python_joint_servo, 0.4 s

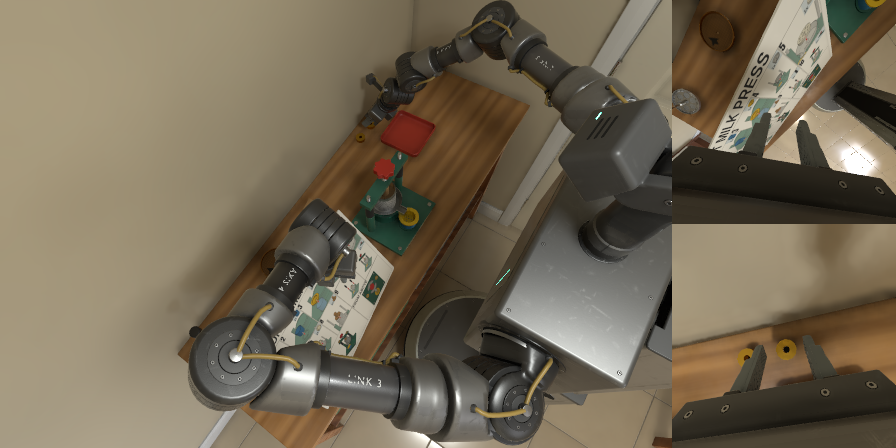R joints 85 35 -123 72 -31 -14 -50, 694 -362 893, 50 -2 -87, -2 -100 1, 50. L joints 119 30 -111 128 -70 16 -57, 425 200 1131, 0 0 -100, -89 -45 0, 35. Torso joints 840. Base. Camera 191 359 1993, 32 -28 -91, -82 -56 -11
right.servo_j([1.478, 0.617, -2.155, 1.262, -0.546, -0.242, -0.873])
right.gripper.move(0.050)
left.servo_j([2.079, 0.527, -1.938, 2.234, -1.223, 0.279, -0.996])
left.gripper.move(0.035)
torso.move(0.840)
base.move(0.000, 0.000, 0.000)

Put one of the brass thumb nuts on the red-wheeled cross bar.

right.servo_j([1.415, 0.595, -2.156, 1.196, -0.487, -0.224, -0.904])
left.servo_j([2.079, 0.527, -1.938, 2.234, -1.223, 0.279, -0.997])
